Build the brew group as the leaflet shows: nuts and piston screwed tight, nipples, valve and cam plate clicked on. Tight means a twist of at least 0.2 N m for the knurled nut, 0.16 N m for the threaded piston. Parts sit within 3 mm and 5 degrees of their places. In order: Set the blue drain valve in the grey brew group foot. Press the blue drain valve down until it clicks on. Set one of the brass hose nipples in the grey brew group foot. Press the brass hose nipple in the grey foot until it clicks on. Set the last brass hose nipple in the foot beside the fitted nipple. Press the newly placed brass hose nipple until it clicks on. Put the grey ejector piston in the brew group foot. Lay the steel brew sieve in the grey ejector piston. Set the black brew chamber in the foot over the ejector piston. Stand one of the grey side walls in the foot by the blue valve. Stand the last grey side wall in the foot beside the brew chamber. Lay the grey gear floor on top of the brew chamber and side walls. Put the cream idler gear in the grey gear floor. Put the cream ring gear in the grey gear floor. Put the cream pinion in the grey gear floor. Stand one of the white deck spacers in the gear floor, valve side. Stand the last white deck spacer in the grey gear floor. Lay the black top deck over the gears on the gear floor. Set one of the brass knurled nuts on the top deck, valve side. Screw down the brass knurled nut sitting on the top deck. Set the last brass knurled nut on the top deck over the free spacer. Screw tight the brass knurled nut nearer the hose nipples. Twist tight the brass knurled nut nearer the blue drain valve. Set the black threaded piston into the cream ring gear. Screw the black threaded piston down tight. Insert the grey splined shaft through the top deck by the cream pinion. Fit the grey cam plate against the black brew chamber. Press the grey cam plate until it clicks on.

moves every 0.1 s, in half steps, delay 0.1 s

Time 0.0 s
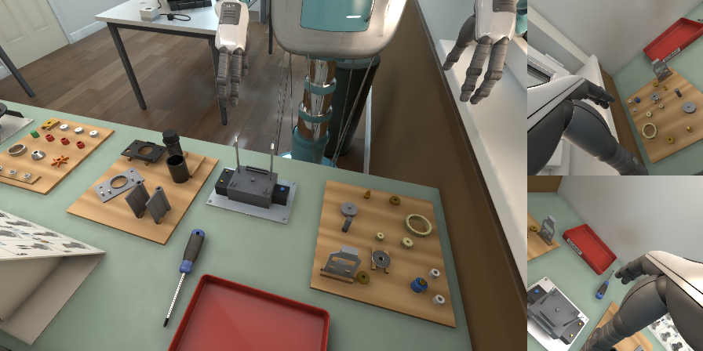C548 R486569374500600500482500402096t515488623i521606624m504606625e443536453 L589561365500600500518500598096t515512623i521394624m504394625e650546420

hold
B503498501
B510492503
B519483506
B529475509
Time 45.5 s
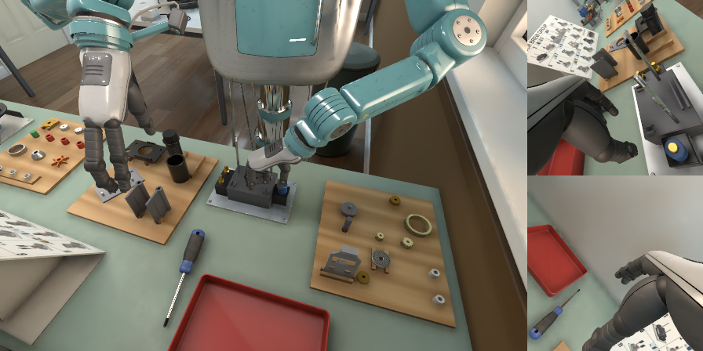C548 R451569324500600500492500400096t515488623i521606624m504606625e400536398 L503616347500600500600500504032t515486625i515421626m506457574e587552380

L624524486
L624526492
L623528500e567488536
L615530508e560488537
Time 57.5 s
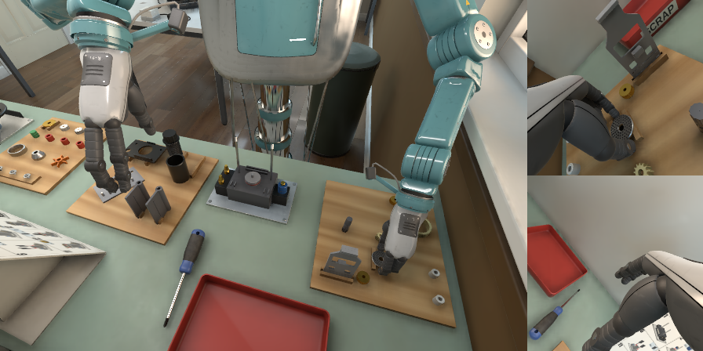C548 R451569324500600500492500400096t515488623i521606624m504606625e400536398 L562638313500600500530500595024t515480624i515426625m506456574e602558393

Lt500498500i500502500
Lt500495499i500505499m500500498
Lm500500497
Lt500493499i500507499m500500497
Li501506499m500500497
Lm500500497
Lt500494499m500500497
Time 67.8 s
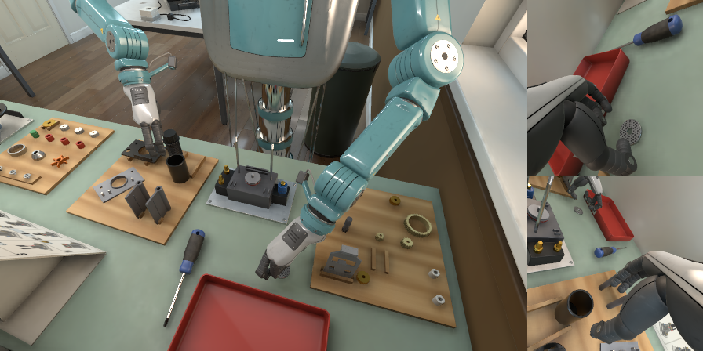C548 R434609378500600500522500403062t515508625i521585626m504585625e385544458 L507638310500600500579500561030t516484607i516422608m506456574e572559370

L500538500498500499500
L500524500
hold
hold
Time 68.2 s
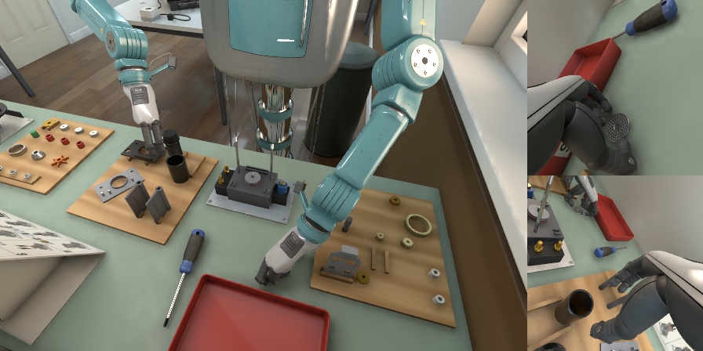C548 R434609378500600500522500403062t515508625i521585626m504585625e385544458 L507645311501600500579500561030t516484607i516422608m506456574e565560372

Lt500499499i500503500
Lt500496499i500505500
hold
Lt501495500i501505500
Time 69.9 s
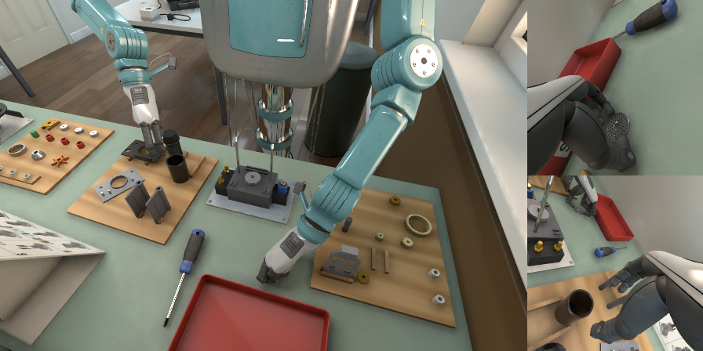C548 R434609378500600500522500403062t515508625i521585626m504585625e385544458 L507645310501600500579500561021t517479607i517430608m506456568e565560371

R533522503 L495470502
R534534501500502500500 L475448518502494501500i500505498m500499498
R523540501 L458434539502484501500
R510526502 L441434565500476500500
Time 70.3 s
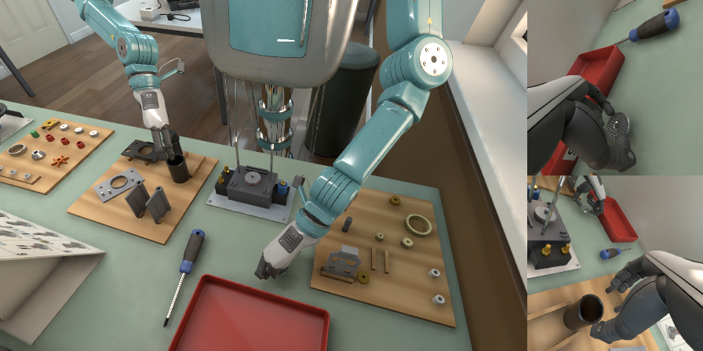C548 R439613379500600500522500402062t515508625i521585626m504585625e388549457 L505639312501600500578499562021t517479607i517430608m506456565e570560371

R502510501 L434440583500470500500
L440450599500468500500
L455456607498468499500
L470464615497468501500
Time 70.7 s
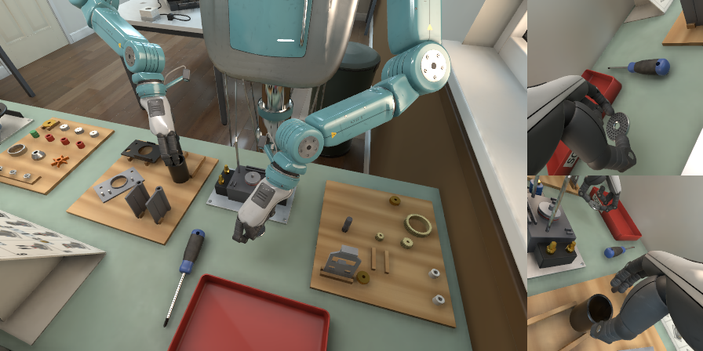C548 R441617379500600500521500402062t515508625i521585626m504585625e389551457 L493627329501600501564499576021t517479607i517430608m506455564e573565377

L484470619499466502500
L501480615500468500500e497536559
L512490602501472498500e502528555
L516502573501480498500
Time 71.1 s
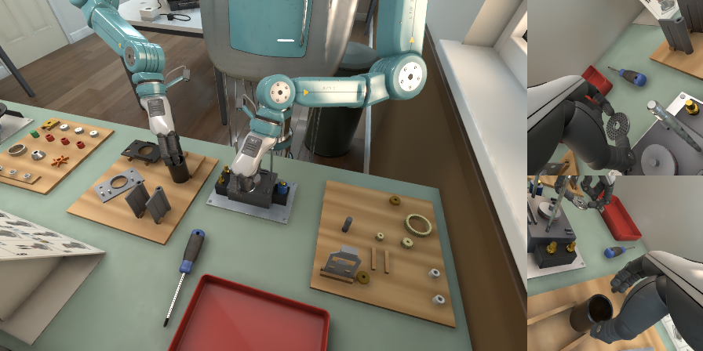C548 R441617379500600500521500402062t515508625i521585626m504585625e389551457 L489620353500600499544501590021t517479607i517430608m506455564e572574390

L513510542500488500500
L508510518
L502504505501498498500
hold
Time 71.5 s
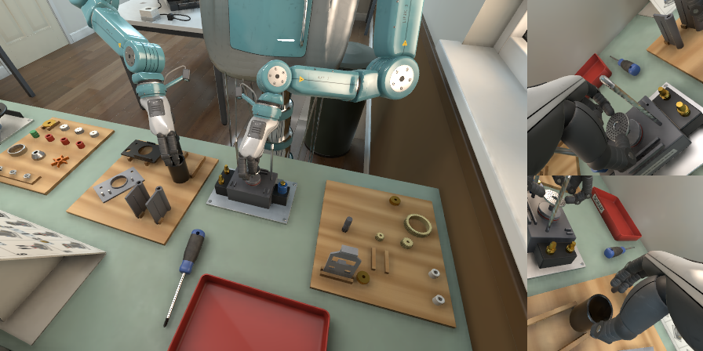C548 R441617379500600500521500402062t515508625i521585626m504585625e389551457 L492621364500600499535501594021t517479607i517430608m506455564e574577397

hold
L501510498
L501518498
L501520498
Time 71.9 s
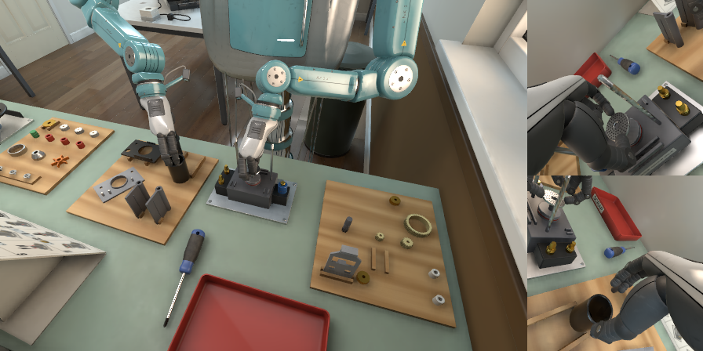C548 R441617379500600500521500402062t515508625i521585626m504585625e389551457 L492622364501600499534500594021t517479607i517430608m506455564e573577397

L500516500
L498516499
L500516500
L500512500t499497499
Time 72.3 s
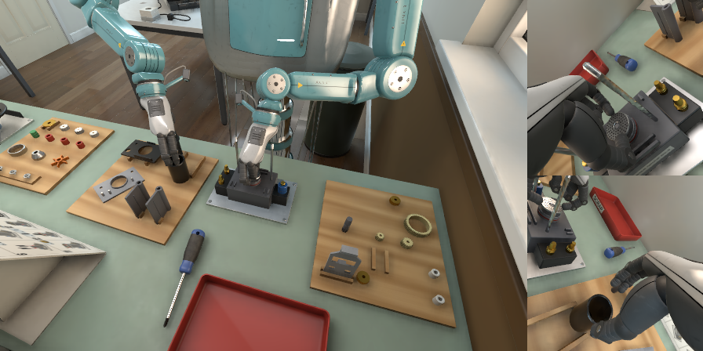C548 R441617379500600500521500402062t515508625i521585626m504585625e389551457 L492626364501600500534500594021t517479607i517430608m506455564e573578398

hold
hold
hold
R500516500
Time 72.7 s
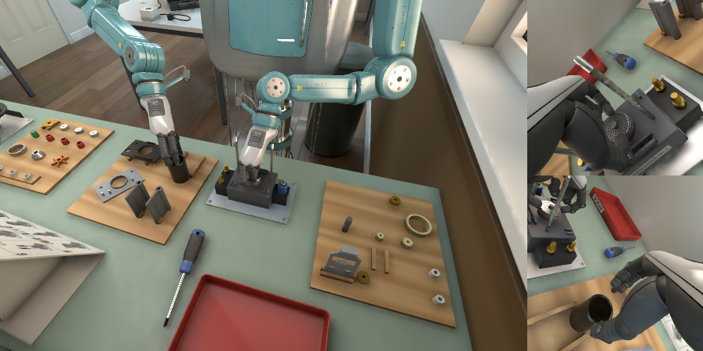C548 R441617379500600500521500402062t515508625i521585626m504585625e389551457 L492627364501600500534500594021t517479607i517430608m506455564e573578398

R499530497
R499538497
R498536499
R500522500
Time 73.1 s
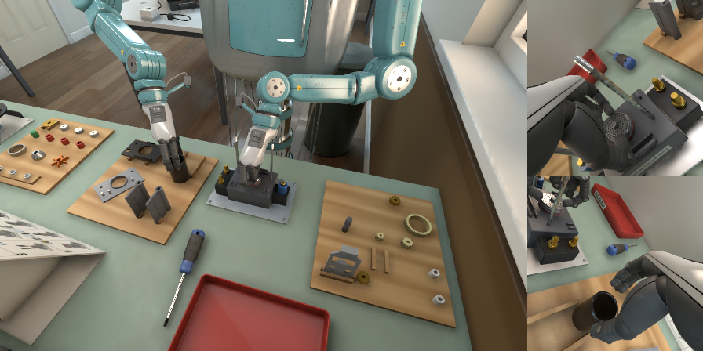C548 R440622378500600500521500402062t515508625i521585626m504585625e391553457 L492627364501600500534500594021t517479607i517430608m506455564e573578398

R502508501
hold
Rt500502500i500498500m500497500
Rt500504500i500495500m500495500
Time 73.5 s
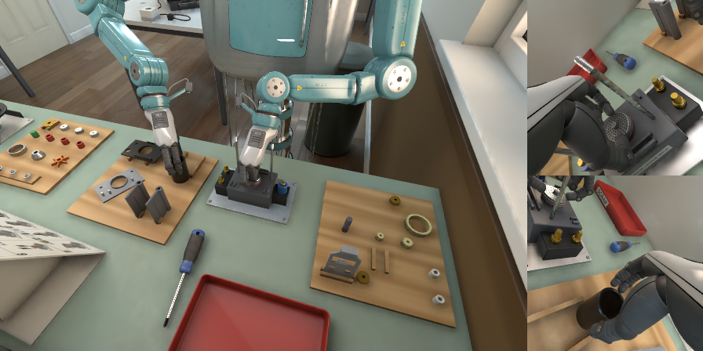C548 R441625378500600500521500402062t515508625i521585626m504585625e392554457 L492627364501600500534500594021t516479607i517430608m506455564e573578398

Rt500504500m500495500
Rt500504500i500495500m500495500
Rt500504500i500495500m500495500
Ri500495500m500495500
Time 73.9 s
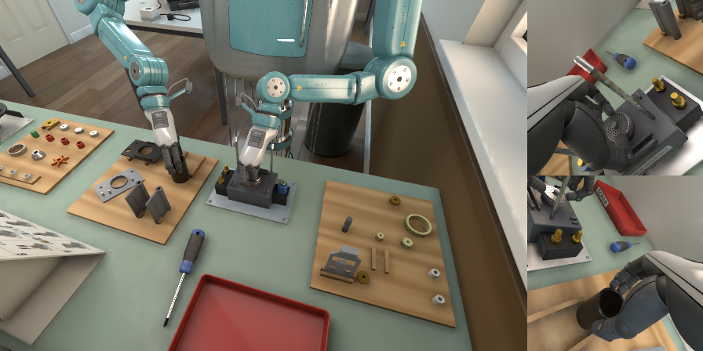C548 R441625378500600500521500402053t515512625i521580626m504580625e392554457 L492627364501600500534500594021t517479607i517430608m506455564e573578398

Rt500504500i500495500m500495500
Rt500504500i500494500m500495500
Rt500500499i500494500m500501500
Rt500504499i500498499m500500499
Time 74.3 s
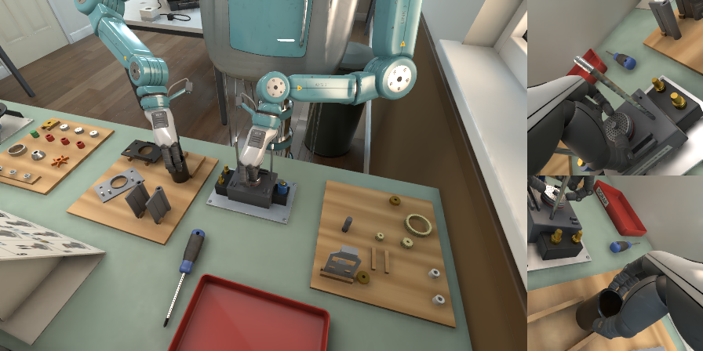C548 R441625378500600500521500402045t515515625i521574626m504575625e392554457 L492627364501600500534500594021t517479607i517430608m506455564e573578398

Rt500509499i500497499m500498499
Rt501510499
Ri500495499m500497500
hold
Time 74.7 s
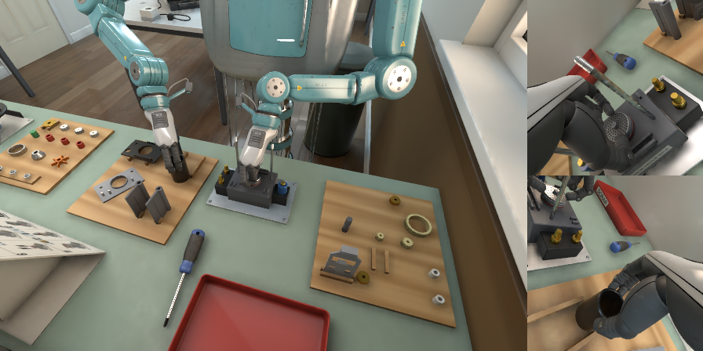C548 R441625378500600500521500402044t515516624i521574625m504575625e392554457 L492627364501600500534500594021t516479607i517430608m506455564e573578398

hold
Lt500499499i501503499
Lt501500500i500501500
L500498500t500501500i500499500
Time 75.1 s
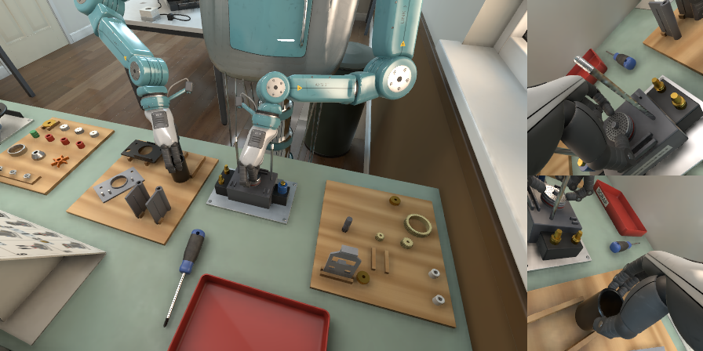C548 R441625378500600500521500402044t516516624i521574625m504575625e392554457 L492627364501600500534500594021t517479607i517430608m506455564e573578398

Lt500502500i500498500
Lt499503500i499497500
Lt499505500i499493499m500501504
Lt499503500m500501507
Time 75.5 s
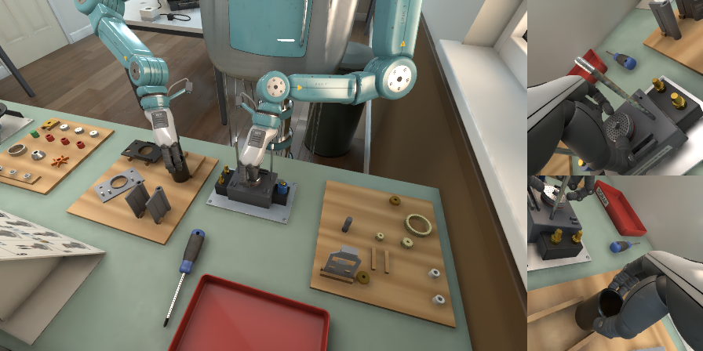C548 R441625378500600500521500402044t516516624i521574625m504575625e392554457 L492627364501600500534500594025t516481607i516427608m506455564e573578398

Lm500501507
Li500499500m500500506
hold
hold
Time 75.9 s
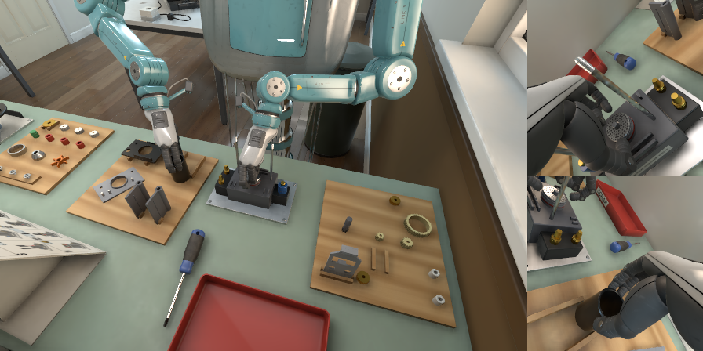C548 R441625378500600500521500402044t516516624i521574625m504575625e392554457 L492627364501600500534500594029t516484607i516422607m506457573e573578398

Lm500500501
L500492500
L500478500
R500492500 L500458500
R498478499 L500434500e499492480
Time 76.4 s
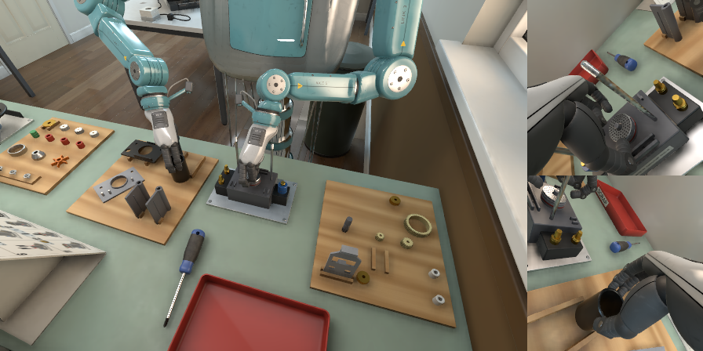C548 R441625378500600500521500402044t516516624i521574625m504575625e392554457 L492625364501600499534500594029t516484607i516422607m506456574e573578398

R502458484 L504412495t501494499i500505500
R511440457 L513394490
R524430430 L532394479i501505500
R537426414 L556408464i500505500
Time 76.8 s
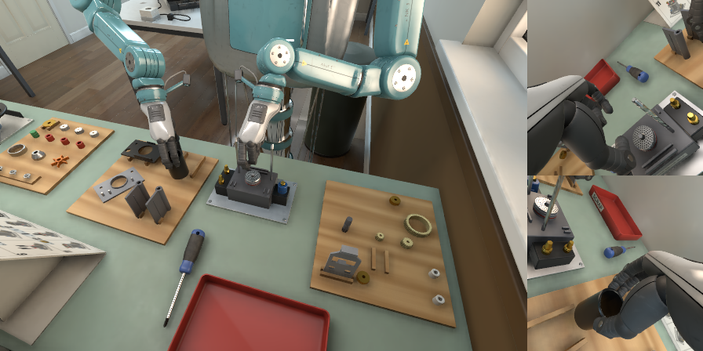C548 R442615373500600500521500402044t516516624i521574625m504575625e391552450 L494604362500600499534501594022t517479606i516427607m506456574e573575392

R551428411e530500404 L577434449502498501500t500499500i500505500e557472465
R562430415 L591460440t500499500e582466473
R578432430 L600486435t500501500i500502500
R595434452 L602506434500498500500t500499500
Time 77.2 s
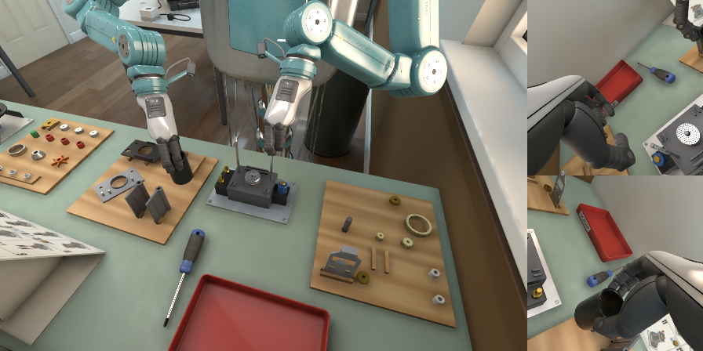C548 R451602356500600500522500402044t516516624i521574625m504575625e397553435 L508592353500600500533500594018t517477606i517431608m506456574e584570387

R607444481m500496499 L602522436t500499500i500501500
R614458512 L600530435500498500500t500497499i500503499m500500498
R613482541 L597536436500498500500t501500500i500501500m500500501
R604508562 L597540438t501498500i500499500m500500501
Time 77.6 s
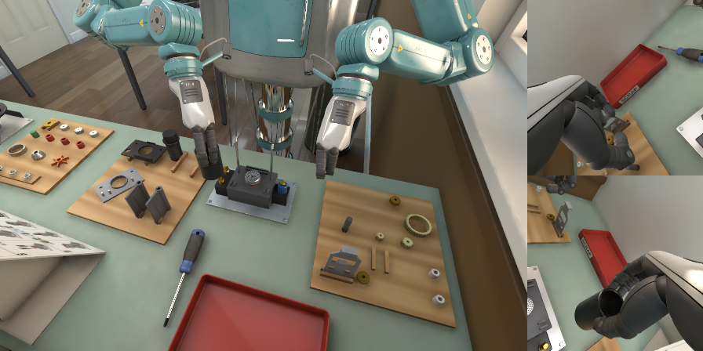C548 R474590351500600500522500402044t516516624i521574625m504574625e410555419 L529595339500600500533500595016t517476606i517433607m506456574e604562389

R581538561e546534504 L591544442500498500500m500500501e555458514
R551566544 L582546447
R526572526 L561542460498498499500
R511558511 L538534476
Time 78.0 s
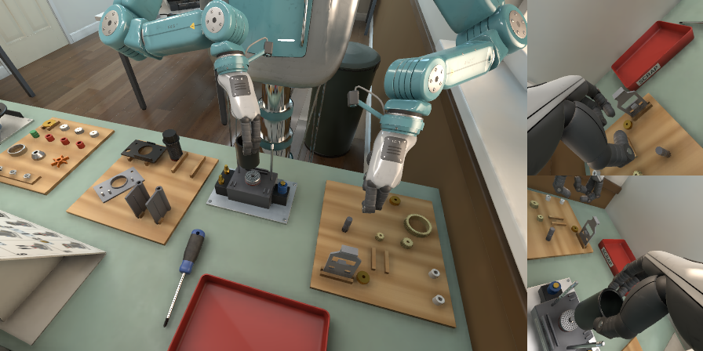C548 R491597363500600500521500402044t516516624i521574625m504574625e421562419 L549604326500600501531499595014t517474606i517432607m506457574e616553392

R501534503 L518522488
hold
L500502500
hold
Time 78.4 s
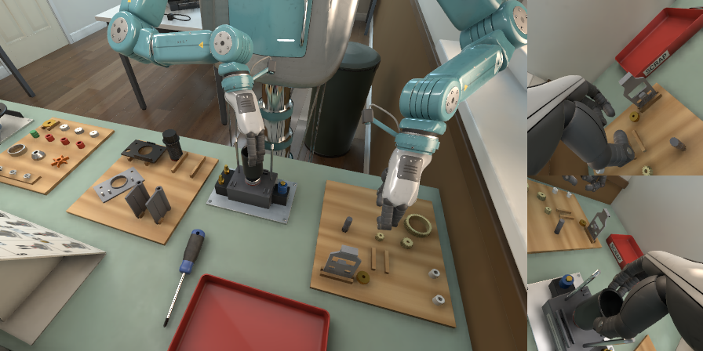C548 R492605364500600500522500402044t516516624i521574625m504574625e422565422 L554609323500600500531500595014t518474606i517432607m506457574e617552393

hold
R503506497498500504500
R504514495497500507500
R503518497497500507500
R502518501
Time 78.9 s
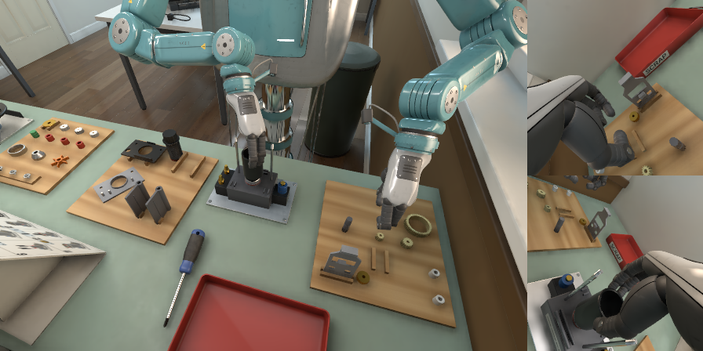C548 R493607364497600499521500402044t516516624i521574625m504574625e423565422 L554609323500600500531500595014t518474606i517432607m506457574e617553393

R500516500
R500518500
R500520500
R500518500
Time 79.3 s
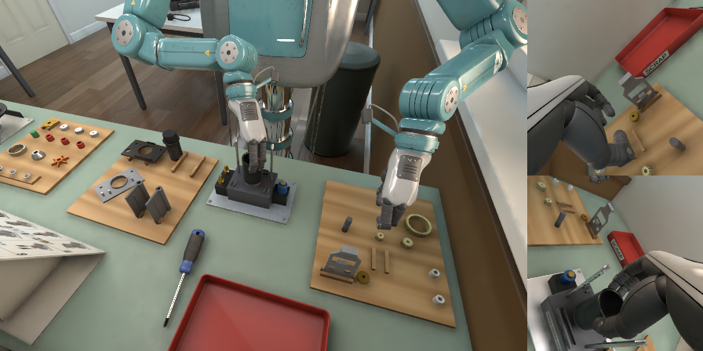C548 R493610363496600498522499402044t516516624i521574625m504574625e424566423 L554609323500600500531500595014t518474606i517432607m506457574e617553393

R500512500
hold
hold
hold
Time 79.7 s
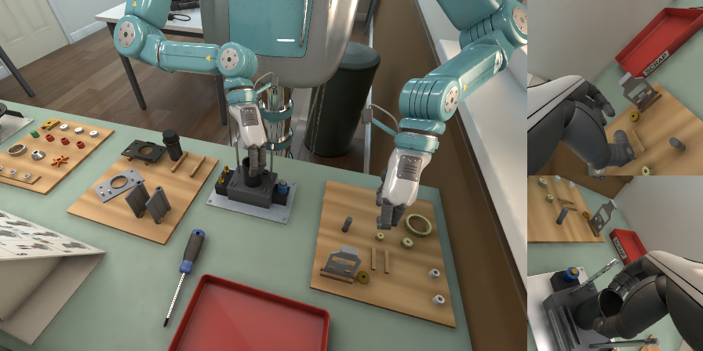C548 R493613364496600498522499402044t516515624i522574625m504574625e424567424 L554609323500600500531500595014t518474606i517432607m506457574e617553393

Rt500504500i500498500m500498500
R500498500t500499500i500499500m500499500
Ri500501500m500501500
Rt500499500i500502500m500502500
Rt500499500i500503500m500503500
Rt500497500i500503500m500503500
Rt500496500i500506500m500506500
Rt500498500
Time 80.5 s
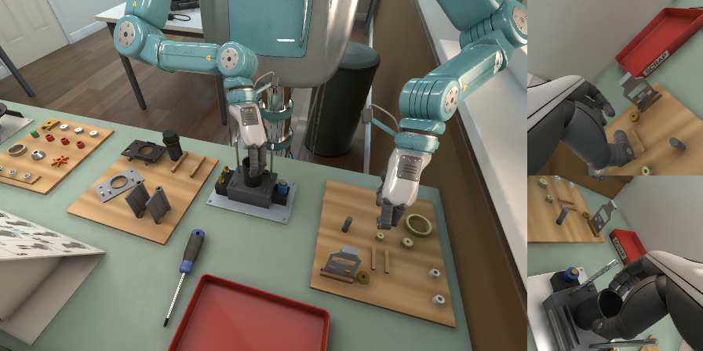C548 R493613364496600498522499402050t515513624i522577625m504577625e424567424 L554609323500600500531500595014t518474606i517432607m506457574e617553393

hold
hold
hold
hold
R500490500
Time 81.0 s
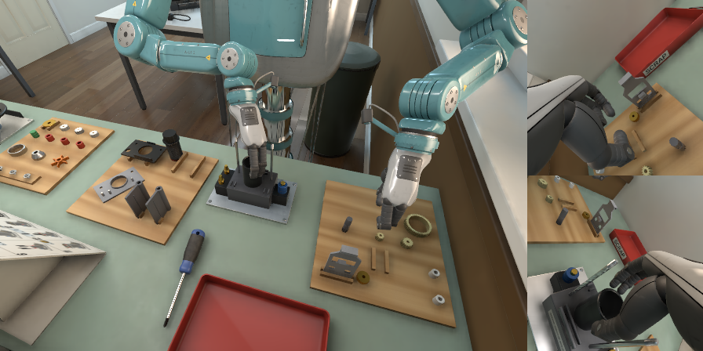C548 R493613364496600498522499402056t515511624i522582625m504582625e424567424 L554609323500600500531500595014t518474606i517432607m506457574e617553393

R500476500
R496450498500498500500t500507500i500494500m500494500e488482482
R492422499500496500500t500513500i500489500m500489500e481472473
R474404494497488501500t500513500i500488500m500488500
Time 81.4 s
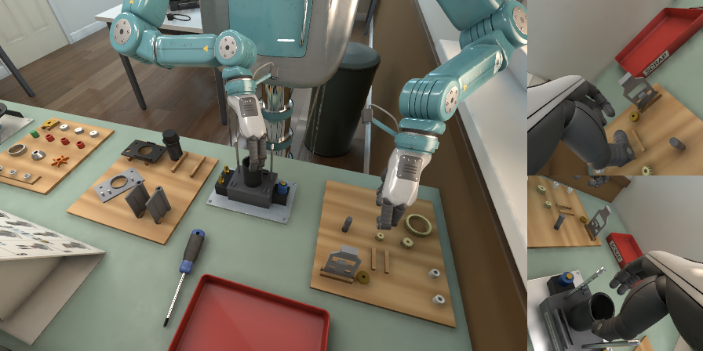C548 R492605363496600498522499403050t515514624i522579625m504579626e423565422 L554609323500600500531500595014t518474606i517432607m506457574e617553393

R450404490495474502500t500511500i500488500m500488500
R420426485491464505500t500508500i500495500m500494500
R394462479491456507500t500503500i500495500m500495500
R380498477491452507500i499499500m500499500
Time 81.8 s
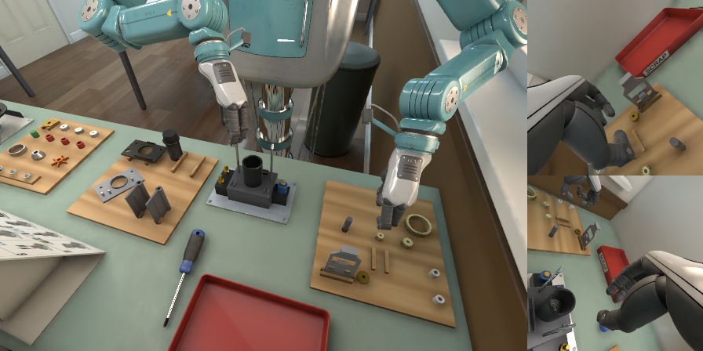C548 R479588361494600492542495409025t516527625i522567625m504566626e411555420 L554609323500600500531500595014t518474606i517432607m506457574e617553393

R378522476493452508500t500506498i499494499m500496499
R381538475492454510500t500502500i500499500m500499500
R382550476492456510500t500505499i500496499m500498499
R386556478492458510500t499499501i500502500m500501500
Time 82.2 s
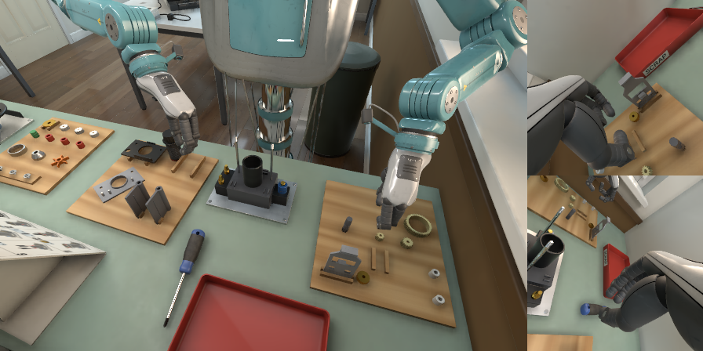C548 R454593355492598484571494429018t516530624i521563625m504564625e392543431 L554609323500600500531500595014t518474606i517432607m506457574e617553393

R391558477491458511500
R399562478491458511500
R407564479491460511500t500499500
R426558485494466510500
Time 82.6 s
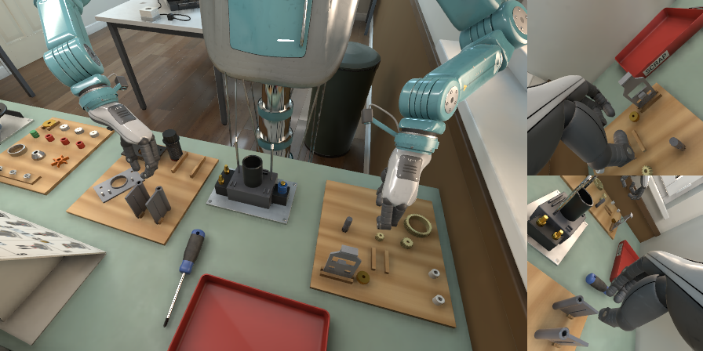C548 R430605350491596475589496454020t515530625i521564625m504564625e388538435 L554609323500600500531500595014t518474606i517432607m506457574e617553393

R454544492494476509500
R477528497498486506500
R492512499498494504500
hold
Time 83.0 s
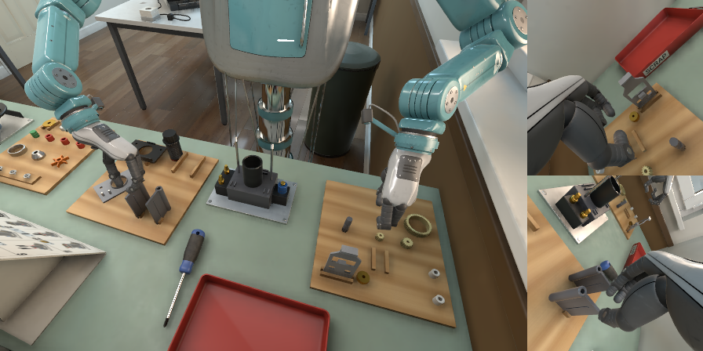C548 R421614348491595471595499468020t515529624i521564625m504564625e391542433 L554609323500600500531500595014t518474606i517432607m506457574e617553393

hold
R500516500
R500532500500502500500
R500540500500504500500
